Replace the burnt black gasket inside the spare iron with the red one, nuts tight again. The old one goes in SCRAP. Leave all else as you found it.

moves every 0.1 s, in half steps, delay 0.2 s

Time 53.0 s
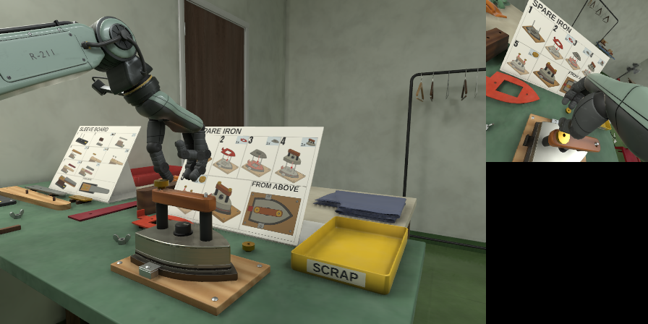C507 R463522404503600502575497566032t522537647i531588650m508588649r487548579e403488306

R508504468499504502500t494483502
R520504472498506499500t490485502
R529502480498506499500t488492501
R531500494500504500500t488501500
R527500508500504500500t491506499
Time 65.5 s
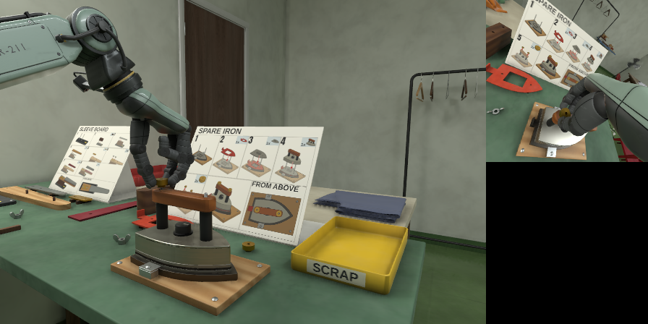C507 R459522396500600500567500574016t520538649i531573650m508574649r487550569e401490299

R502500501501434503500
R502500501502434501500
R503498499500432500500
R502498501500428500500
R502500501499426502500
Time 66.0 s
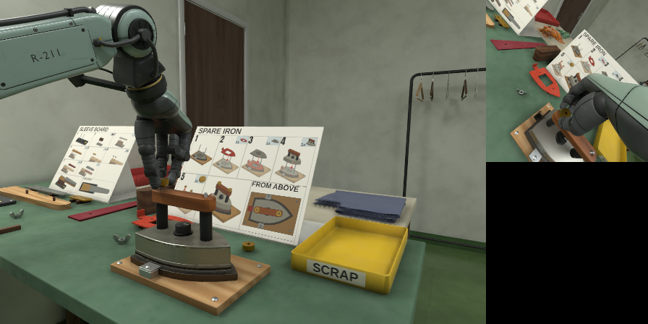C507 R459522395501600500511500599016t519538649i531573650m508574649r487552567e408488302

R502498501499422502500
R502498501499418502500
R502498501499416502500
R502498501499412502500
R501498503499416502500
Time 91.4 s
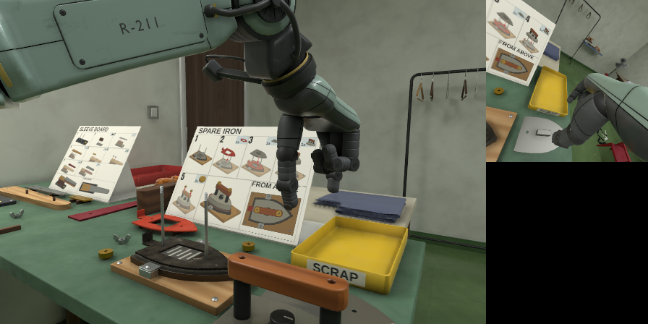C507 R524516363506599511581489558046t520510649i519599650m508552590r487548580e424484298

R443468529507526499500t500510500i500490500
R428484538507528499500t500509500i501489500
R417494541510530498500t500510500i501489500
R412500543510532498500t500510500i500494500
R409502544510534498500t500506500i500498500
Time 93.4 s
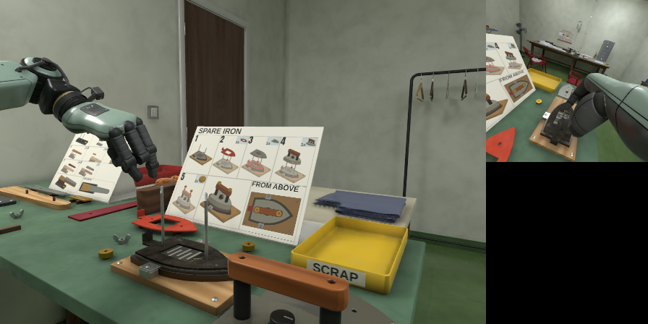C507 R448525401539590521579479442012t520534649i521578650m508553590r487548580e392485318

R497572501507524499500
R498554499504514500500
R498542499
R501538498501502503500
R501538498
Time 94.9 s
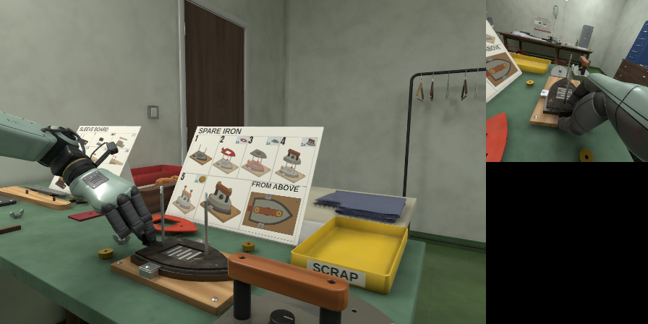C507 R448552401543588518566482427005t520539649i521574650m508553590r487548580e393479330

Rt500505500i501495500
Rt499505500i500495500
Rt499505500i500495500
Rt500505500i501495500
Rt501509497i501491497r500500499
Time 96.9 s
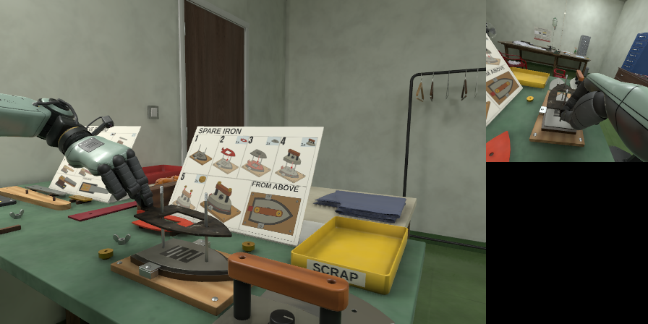C507 R448531401549586515565475428000t519552647i522567650m508553576r487551568e392481327

R501448498
R501456498
R500466500
R500482500
hold
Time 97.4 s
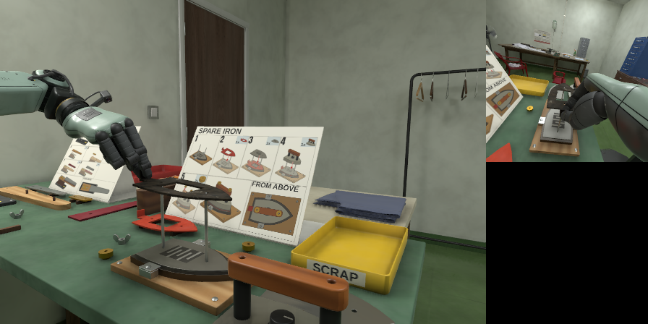C507 R448518401549586514565475428000t519552647i522567650m508554576r487551567e392481326

hold
hold
R505488498500494500500
R511478494500490500500
R526482490500486500500
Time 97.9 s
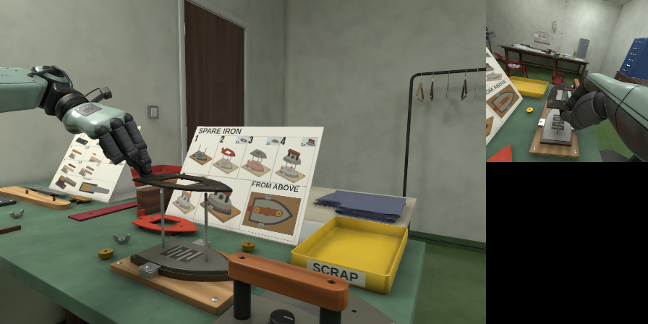C507 R448517401549586515566475430000t519552647i522568650m508554576r487551567e392481325

R542492484500480500500
R564498476501474498500
R579500472501470498500
R585500468501466498500
R587500467501464498500t509544473i512448464
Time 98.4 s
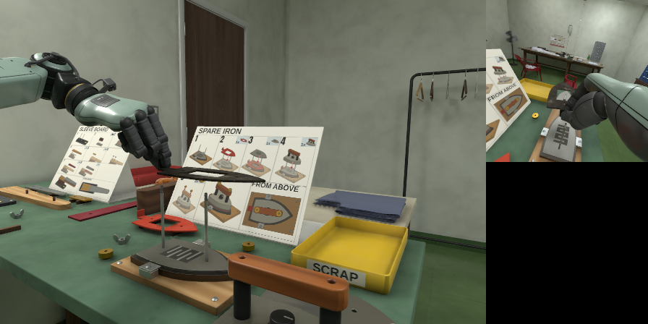C507 R462514397544586525580475445000t519552647i522568650m508554576r487551567e395487312

R590500466501464498500
R589500468502464496500
R589500468502466496500
R589500468501466498500
R588500470501466498500
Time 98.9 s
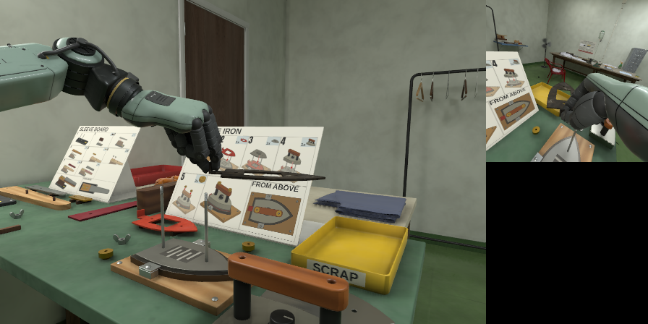C507 R487515389533587538594475476000t519552647i522568650m508554576r487551567e398490296

R586500471503466499500
R583500472503468499500
R579500472502470496500
R577502476501470498500
R577504480503472499500
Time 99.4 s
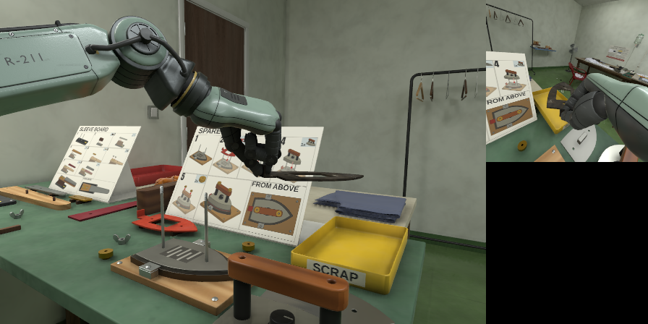C507 R509515381519586546597475507000t519552647i522568650m508554576r487551567e405490294

R578510483503472499500
R577522491501470498500
R573530503501470498500
R560536512500474500500
R546540519500476500500
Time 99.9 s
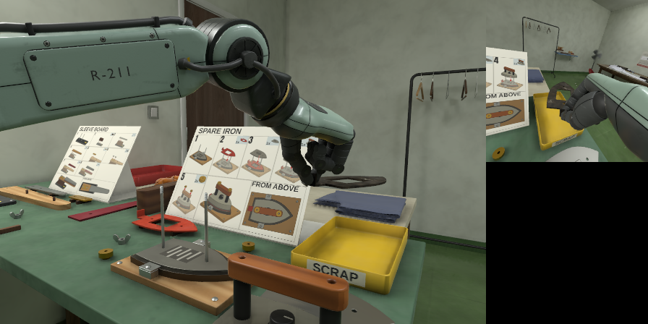C507 R530520379505586550591475534000t519552647i522568650m508554576r487551567e424484298

R537540521500478500500t509543474i512448464
R526534521503482499500
R519526517503486499500
R508516510500492500500
R502504505
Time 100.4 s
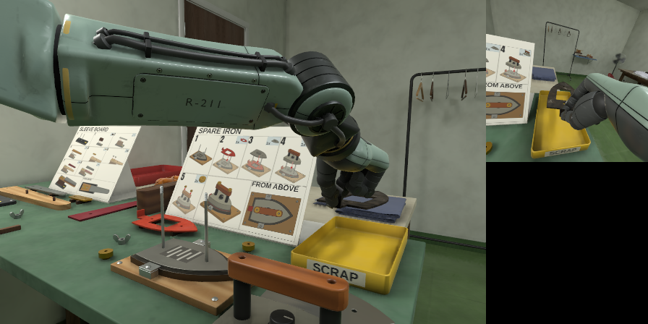C507 R539530384495586551582474551000t519552647i522567650m508554576r487551567e442474302

hold
R499498502
hold
hold
R500502500
R500512500e500512500
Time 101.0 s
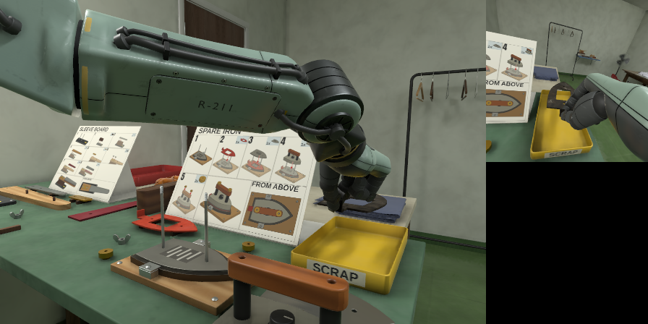C507 R539531384495586551582475552000t519552647i522567650m508554576r487551567e443473303

R500528500e500530500
R500542500e500540500
R500548500e502540501
R500544500e502538501
R500538500e500538500
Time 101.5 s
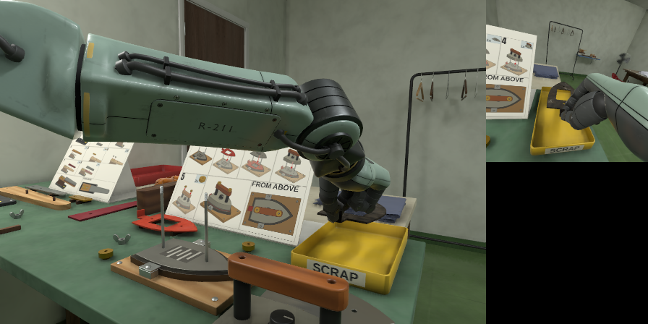C507 R539538384495586550582475552000t519552647i522567650m508554576r487551567e443481303

R500526500e498540499
Re496526498
hold
hold
R498502499
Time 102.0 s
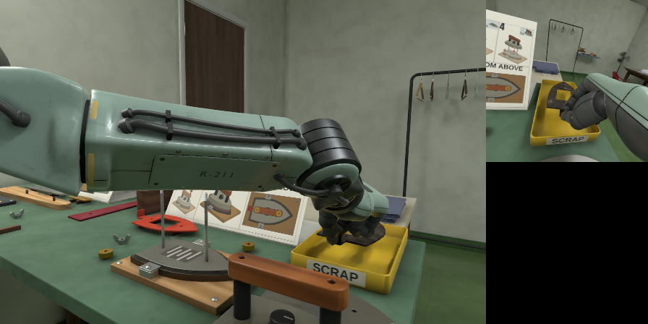C507 R539545384495586551582475552000t519552647i522567650m508554576r487551567e443489303

Rt510542474i513448463
R501502503
R505506513
R509512524500502500500
R510526522
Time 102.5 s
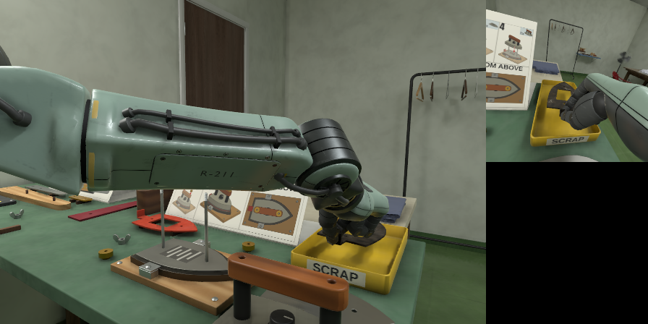C507 R540546386495586551582475552000t519552647i522567650m508554576r487551567e444487304

R508536517
R503538508
R500534500501502498500
R498526499
R498520499
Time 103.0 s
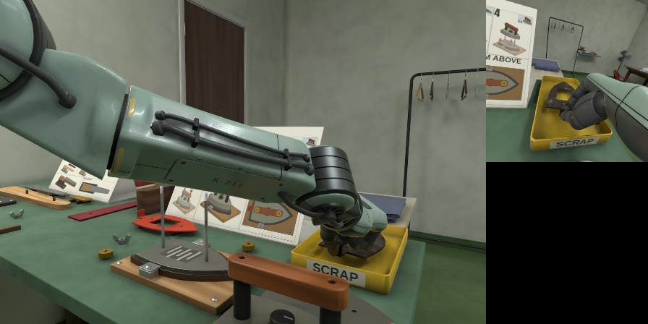C507 R541555389495586551582475551000t519552647i522567650m508554576r487551567e451481308

R500510500500500500500
hold
R500500500
hold
Rt507531485i509460478
R500502500t502510497i502487496
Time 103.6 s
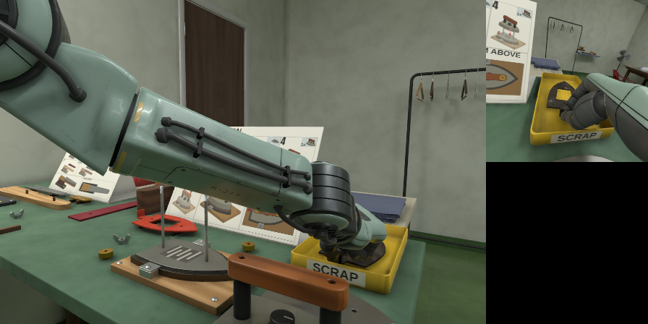C507 R541558389495586551582474551000t519552647i522567650m508554576r487551567e452479309

Rt500499500i500501500
hold
R500498500i500501499
Rt500500499i500500499
R500496500t500498499i499502499
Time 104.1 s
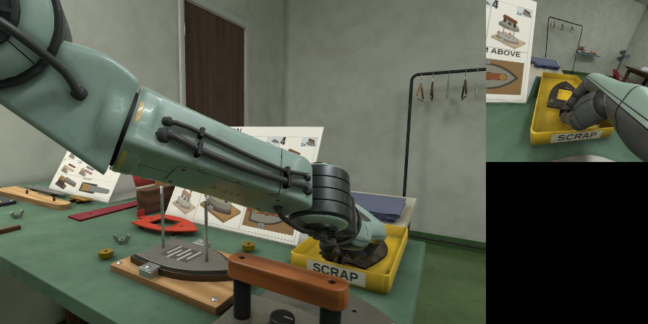C507 R541558389495586551582475551000t519549648i522570650m508554576r487551567e453479309

R500488500t500491500i499506500m500500502r500498504
R498480499t501488501i499507500m500498509r500499506
R498486499t501492502i500504501m500499506r500499508
Ri500499500m500499509r500499507
Ri500497500m500500506r500499506
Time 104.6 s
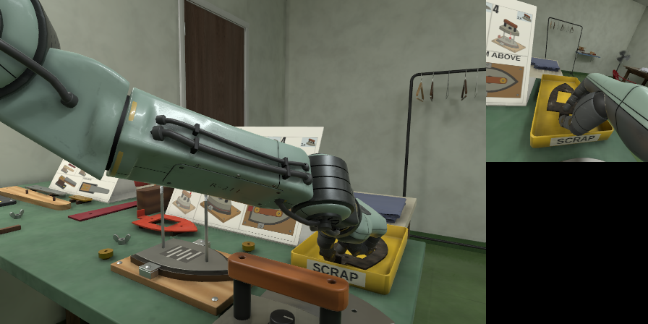C507 R541555389495586551582474551007t519539648i521577650m508552582r487550573e450482308

Ri500497500m500500506r500499504
R500498500
R500488500e500490500
R500472500e500472500
R500456500e498464499
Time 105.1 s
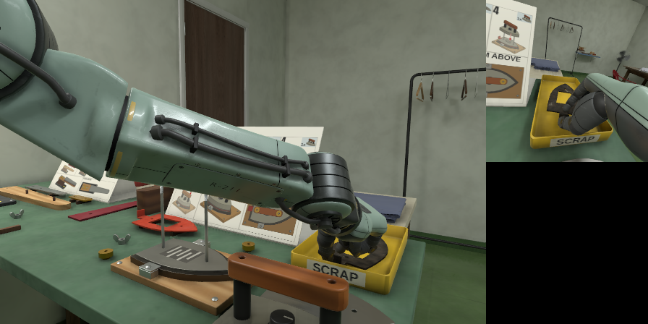C507 R541554389495586551582475551005t520538649i521574650m508552589r487548580e450481308

R498450499e495464498
R498452499e496462498
R499458502e502458501
R499472502e509452504
R500488500
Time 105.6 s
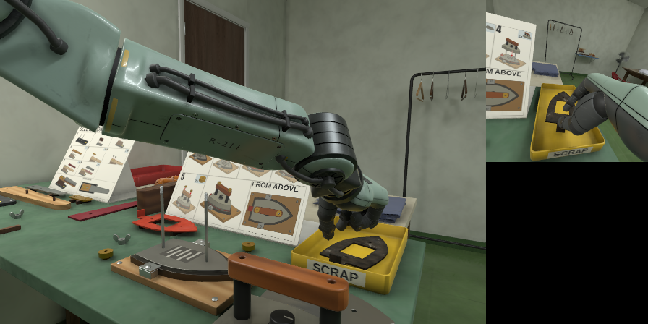C507 R541541389495586551582474551005t520538649i521574650m508552589r487548580e449470308

hold
hold
hold
hold
R484500510498498499500t500498500i500502500
R466500522495496498500t500495500i500506500
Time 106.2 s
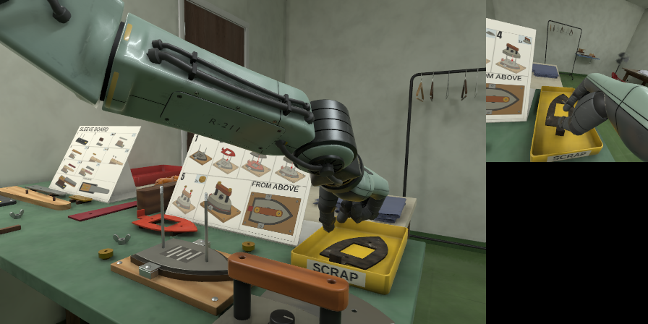C507 R541540389495586551582474551005t520538649i521574650m508552589r487548580e450467308

R446500532492494499500t500492500i499509500
R430500543490492498500t500490500i499510500
R420500549489492495500t500489500i499511500
R415502551489492495500t500488500i499511500
R415502551488490497500t500488500i499511500
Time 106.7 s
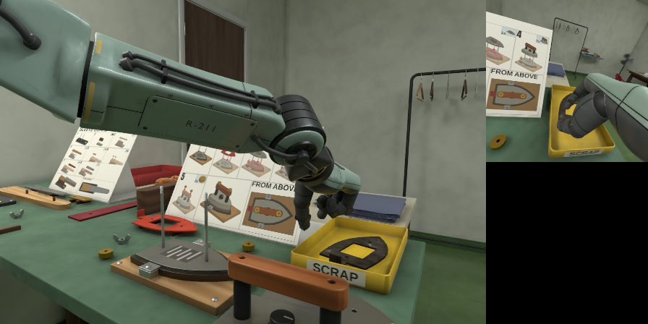C507 R528540397495589545579476557020t520529649i520584650m508552589r487548580e437475310

R415500551488490497500t500488500i500511500
R414500553488490497500t500489500i500511500
R414502553488490497500t500489500i500511500
R415502551488490497500t500489500i500511500
R414502553488490497500t500489500i500511500
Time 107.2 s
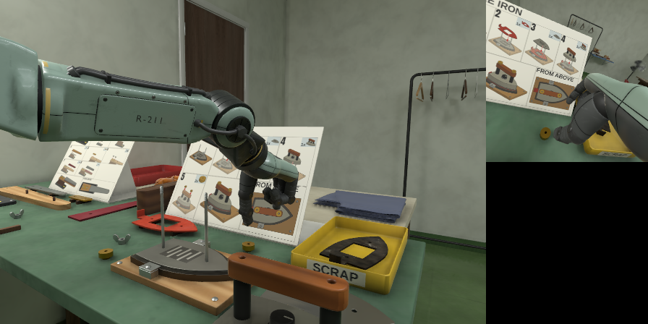C507 R504541411495594533573480566047t519511649i520602650m508552589r487548580e424480313

R414502553488490497500t500489500i500510500
R415500551488490497500t500489499i500510499
R415500551488490497500t500489499i500510499
R415502551488490497500
R414504553486490496500
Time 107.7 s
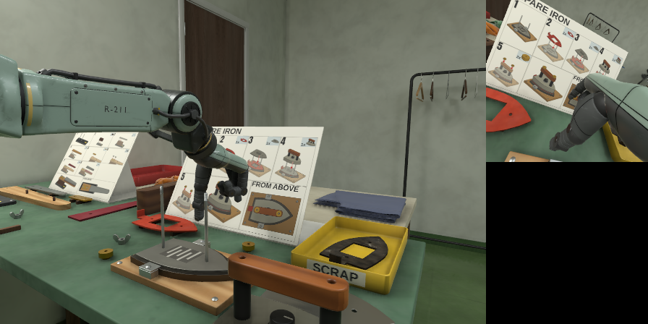C507 R480542425496598521566486574073t519494649i519619650m508552589r487548580e415481319

R416504554486490496500
R417508552488490497500
R416514550488492497500
R425520545490492498500
R437524537490492498500
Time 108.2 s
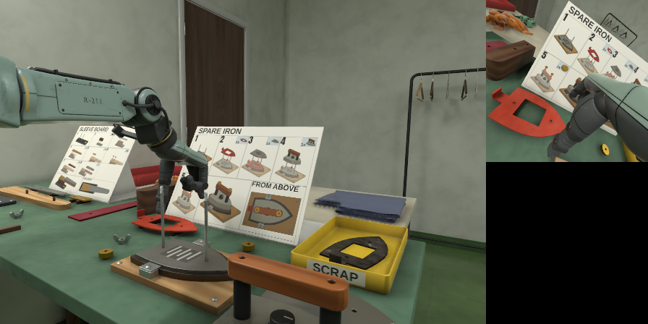C507 R456544439499600509558493581080t519488648i520621650m508552589r487548580e409477330

R458528525492494499500
R478526514496496498500
R493518506
R499506502500498500500
R500500500
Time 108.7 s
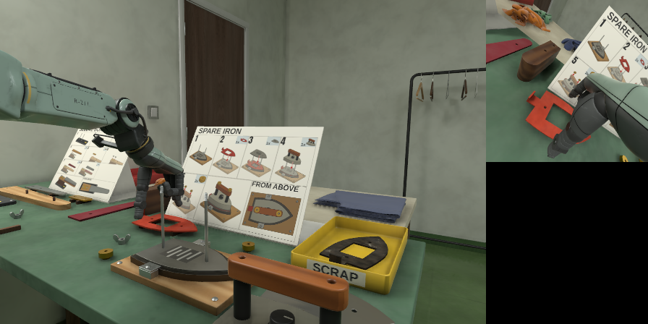C507 R443551447501600502554498584080t519488648i520621650m508552589r487548580e407472338

R500500500
hold
R500500500
hold
hold
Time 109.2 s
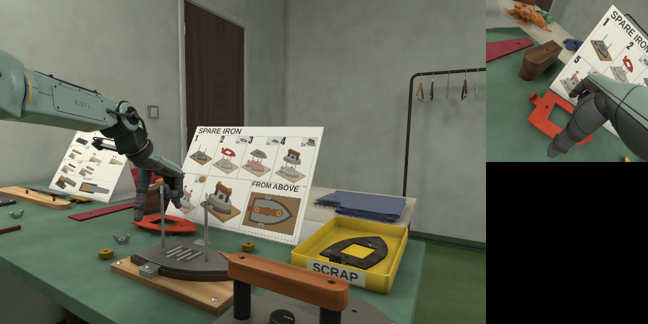C507 R443551447501600502553498585080t519488648i520621650m508552589r487548580e407472338

Ri502503499m499500508
Ri506504500m498510533
Rt500499500i508504500m498541554
Ri508504500m500558549
Ri506501500m502554525
Rm502533504
Rm501519500
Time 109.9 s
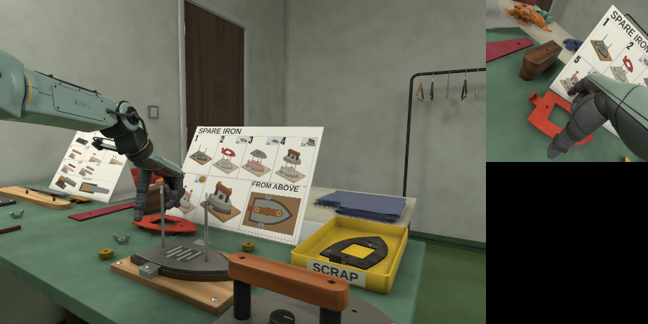C507 R443551447501600502553498585105t519487648i529625649m507599649r487548580e407472338

hold
hold
hold
R503516499500502500500
R503534499
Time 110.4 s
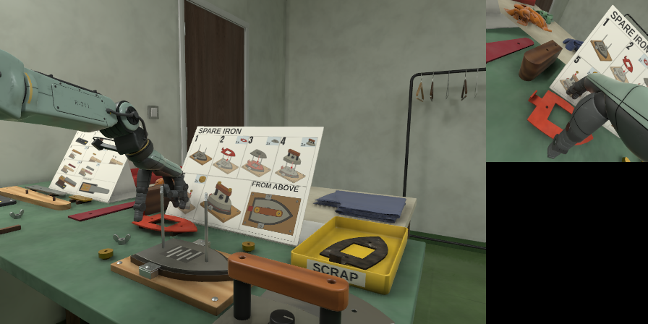C507 R443551447501600502553498585115t519487647i531625649m508625650r487548580e407472338

R502538501
R502530501
R501518498
hold
hold
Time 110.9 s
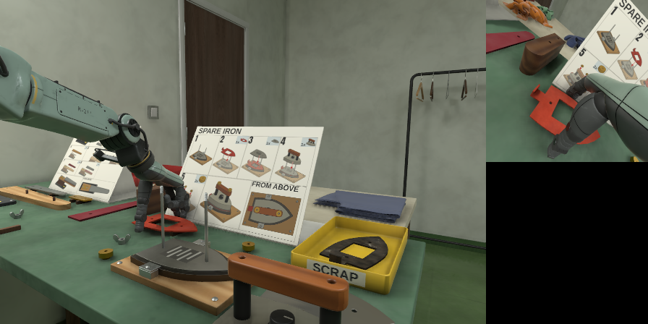C507 R444559447501600501554498584115t519487647i531625649m508625650r487548580e408469342

R500498500t500506501i500497501m500499500
Rt500509501i500493501m500495500
Rt500508501i500495501
R500502500t500506500i500496500m500496500
Rt500502500i500497500m500496500
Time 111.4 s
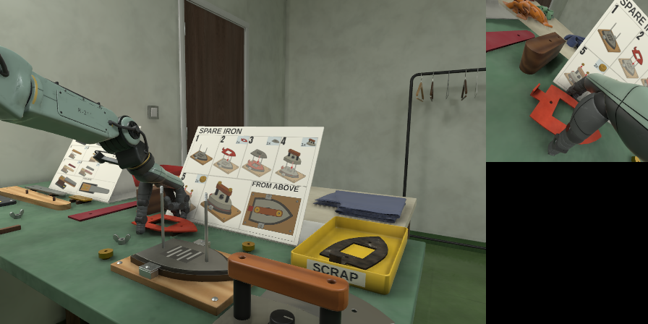C507 R444559447501600502554498584107t519494649i531620651m508622650r487548580e408469342

Rt500499500i500501500m500495500
hold
Rt500506501i500499500m500499500
Rt500515502i499494501m500497500r500500498
R500496500t500522501i499490501m500493500r500500496
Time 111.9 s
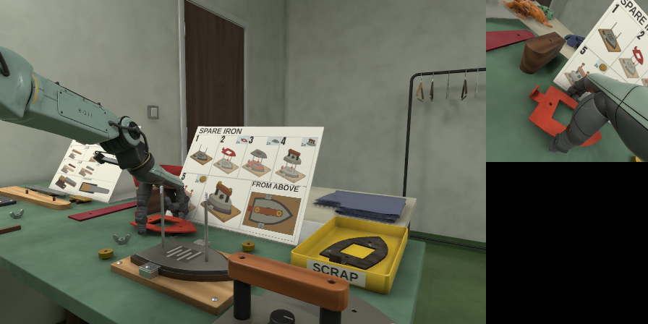C507 R444559447501600502554498584104t520495648i531619650m508617650r487548580e408469342

R500482500t500522501i499490501m500490500
R500462500r500500496
R501438498r500500497
R502422495r500500497
R505412489r500501497
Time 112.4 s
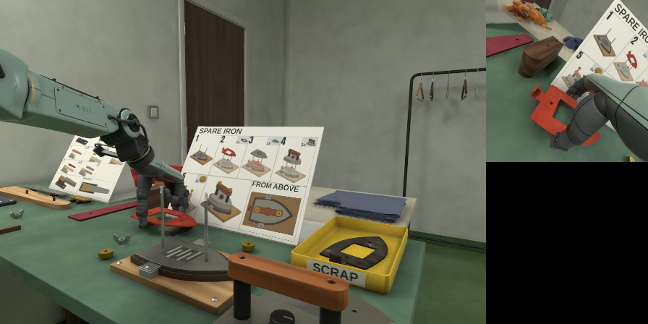C507 R444551447501600502554498584100t519499649i531618650m508618650r487549574e407472338

R508410482
R514414469t501519501r500501497
R521422454
R526434439i500490502r500501497
R530446428497500501500
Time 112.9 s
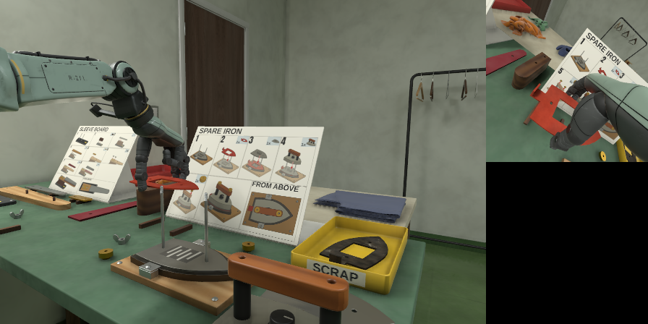C507 R447527439501600502554497584100t519499649i531618650m508618650r487550570e406478329

R535464419
R537480414t500519501r500501499
R540492408
R540498406
R540502406
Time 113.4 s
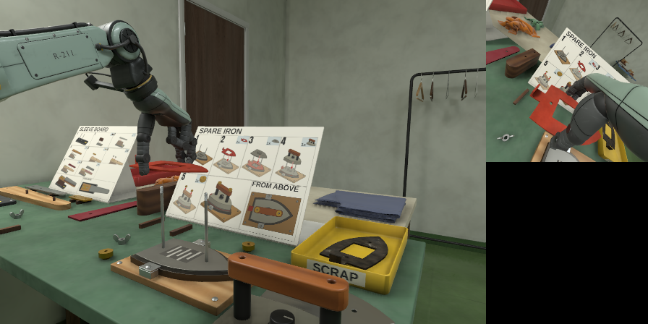C507 R456518417501600502554498584100t519499649i531618650m508618650r487551567e406485314

R540506408
R535508417
R530510430
R522512453
R512514473
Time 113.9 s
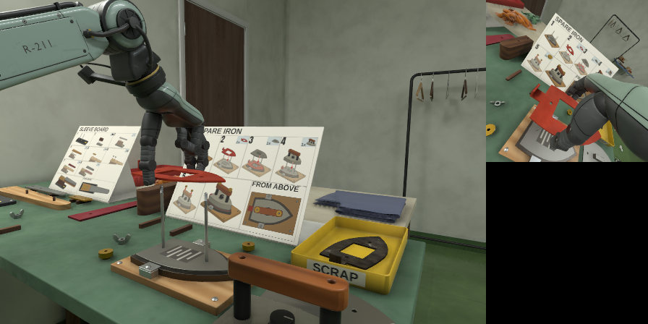C507 R466519393501600502554498584100t519499649i531618650m508618650r487551567e404489299

R506510487
R502508496
hold
R500500500
hold
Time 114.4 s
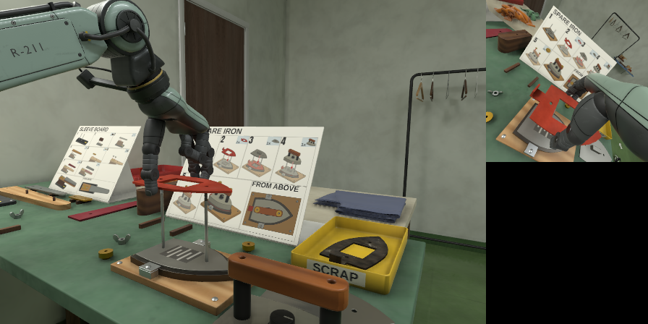C507 R468522389501600501554498584100t519499649i531618650m508618650r487551567e403490297

hold
R500504500497502501500
R498508499496502500500
R498510499
R500510500
R500510500
R500510500
